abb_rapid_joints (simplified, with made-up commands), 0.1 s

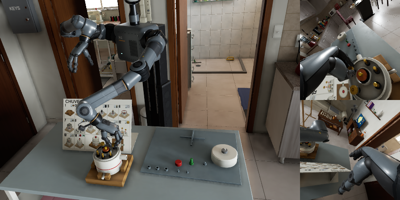R joints 92 48 -59 104 -111 94 -108, 505 24 1291, 0 0 -100, 100 0 0, 96, tips 17 -13 122, 29 106 123, 6 107 125, -18 107 121. L joints 64 35 -68 45 62 -108 151, 636 365 999, 0 0 -100, 65 -76 0, 10, tips 17 -34 123, 25 -60 124, 6 -62 124, -13 -40 63. Torso joints 806. Camera 1138 1142 1717, -63 -61 -48, -66 74 -8
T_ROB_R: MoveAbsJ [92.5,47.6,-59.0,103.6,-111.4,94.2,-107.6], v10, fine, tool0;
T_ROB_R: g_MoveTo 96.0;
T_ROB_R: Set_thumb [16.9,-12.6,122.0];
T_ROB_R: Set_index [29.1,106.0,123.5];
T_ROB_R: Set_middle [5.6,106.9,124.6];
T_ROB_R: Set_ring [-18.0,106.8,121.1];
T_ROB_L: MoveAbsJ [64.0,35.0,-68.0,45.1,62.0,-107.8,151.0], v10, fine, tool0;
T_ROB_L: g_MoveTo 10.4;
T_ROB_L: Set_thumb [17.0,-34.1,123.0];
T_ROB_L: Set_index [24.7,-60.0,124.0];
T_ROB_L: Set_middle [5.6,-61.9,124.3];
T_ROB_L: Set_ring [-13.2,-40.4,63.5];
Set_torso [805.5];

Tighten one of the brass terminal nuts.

T_ROB_R: MoveAbsJ [92.6,47.6,-59.0,103.6,-111.4,94.2,-107.5], v10, fine, tool0;
T_ROB_L: MoveAbsJ [62.0,39.5,-68.5,54.6,59.4,-106.5,147.4], v400, fine, tool0;
T_ROB_L: g_MoveTo 0.0;
T_ROB_L: Set_thumb [17.8,-42.5,120.1];
T_ROB_L: Set_index [24.7,-57.0,122.8];
T_ROB_L: Set_middle [5.6,-56.1,121.9];
T_ROB_L: Set_ring [-13.2,-40.4,61.3];
